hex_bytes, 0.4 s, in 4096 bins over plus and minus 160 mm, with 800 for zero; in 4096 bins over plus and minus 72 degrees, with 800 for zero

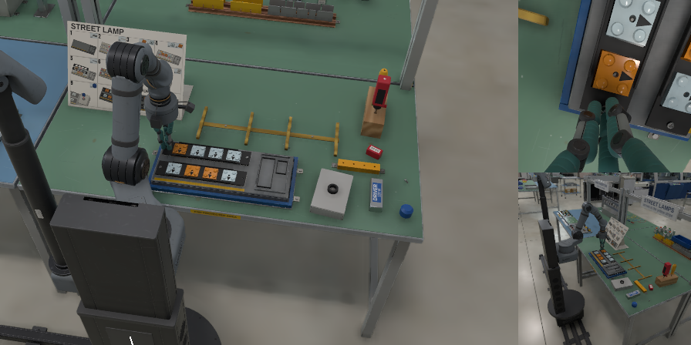R -256 1387 1300, 1 100 0, 77 -1 -64, 8. Base. Camera 1453, 3 76 65, 100 -3 0

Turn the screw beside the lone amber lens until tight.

7F98018037FF7FB979FF2800800800
